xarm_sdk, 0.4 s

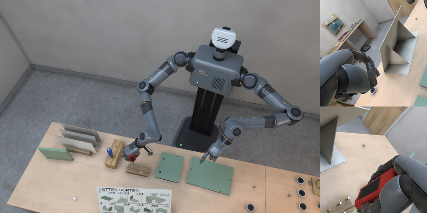R 687 -289 217, 0 -4 -100, 66 -75 3, 35, tips 18 20 123, 26 71 125, 6 72 125, -14 65 121. L 551 151 362, 13 -5 -99, -92 37 -14, 0, tips 36 -77 95, 30 -110 121, 6 -40 65, -13 -38 59. Base. Camera 1145 111 1638, -51 -23 -83, -41 91 0
right.set_servo_cartesian([686.7, -289.0, 217.1, 178.3, 1.2, 41.1])
right.set_gripper_position(313)
right.move_thumb(18.4, 19.7, 123.2)
right.move_index(25.7, 70.7, 124.8)
right.move_middle(5.6, 72.4, 125.3)
right.move_ring(-14.2, 64.7, 121.2)
left.set_servo_cartesian([551.3, 151.3, 362.0, -171.9, 0.3, -112.1])
left.set_gripper_position(0)
left.move_thumb(35.5, -77.4, 94.9)
left.move_index(29.5, -109.9, 120.6)
left.move_middle(5.6, -40.5, 64.6)
left.move_ring(-13.0, -37.7, 59.5)
base.move(0.0, 0.0, 0.0)

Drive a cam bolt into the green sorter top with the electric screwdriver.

right.set_servo_cartesian([682.5, -290.6, 213.6, 178.3, 1.3, 41.1])
right.set_gripper_position(181)
right.move_thumb(22.4, 62.7, 106.2)
right.move_index(22.9, 37.9, 111.4)
right.move_middle(5.6, 50.8, 117.1)
right.move_ring(-14.3, 63.8, 121.6)
left.set_servo_cartesian([550.8, 151.5, 362.2, -172.0, 0.3, -112.1])
